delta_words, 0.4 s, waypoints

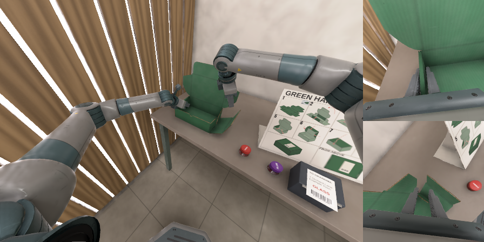R 255 351 536, 38 88 29, -4 33 -94, 33. L 36 499 725, 48 60 64, 80 0 -60, 17. Base. Head 13 42. Camera 527, 0 67 74, 100 0 0

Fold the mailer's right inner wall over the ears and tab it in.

R right 41 up 10 near 11 tipaway 1 ccw 37 tipright 27 L right 1 down 5 away 2 tipaway 1 tipright 1 B500500500
